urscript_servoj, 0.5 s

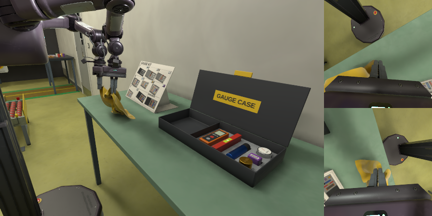R joints 102 30 -113 111 -73 11 92, 386 -109 990, -15 -2 -99, -96 23 14, 2. L joints 95 32 -109 112 -71 6 136, 375 86 970, -14 -6 -99, 54 83 -13, 1. Torso joints 820. Base. Camera 84 -957 1229, 54 76 -36, 81 -58 1
servoj([1.7716, 0.5294, -1.9705, 1.9417, -1.2787, 0.1956, 1.6071]) # right
rq_move(250) # right
servoj([1.6501, 0.5594, -1.8974, 1.9612, -1.2431, 0.0970, 2.3712]) # left
rq_move(252) # left
set_torso([0.820])
set_base([0.000, 0.000, 0.0000])

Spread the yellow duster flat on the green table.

servoj([2.1220, 0.5889, -1.9958, 2.1943, -1.2417, 0.5984, 1.9610]) # right
rq_move(255) # right
servoj([2.0748, 0.6373, -1.9715, 2.2092, -1.2324, 0.5573, 1.9829]) # left
rq_move(255) # left
set_torso([0.819])
